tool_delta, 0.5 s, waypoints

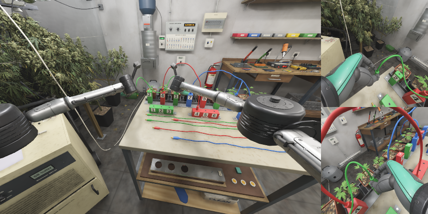R 112 323 654, -31 65 70, 93 6 36, 0, tips 15 37 124, 16 59 125, 7 45 62, -10 44 55, -22 43 50. L -147 298 581, 35 69 63, 87 0 -48, 1, tips 16 -36 124, 17 -59 127, 7 -46 63, -10 -43 56, -22 -42 51. Base. Head 0 28. Camera 452, 0 58 82, 100 0 0

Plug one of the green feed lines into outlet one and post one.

R493499509501499500499t504535482i507465480m500500501r500499501l501500500 L500499502500500500499t502487495i501516494m500500500r500501500l501500500 B500500500
